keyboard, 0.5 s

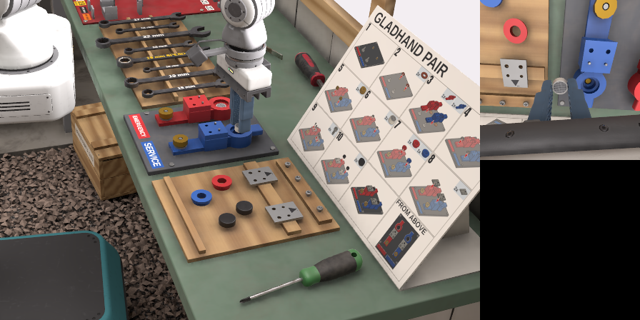R 39 687 1111, 1 100 0, -49 0 87, 19. Base. Camera 775, 3 57 82, 100 -5 0

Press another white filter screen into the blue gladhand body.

> a2 f26 w45 e8 x4
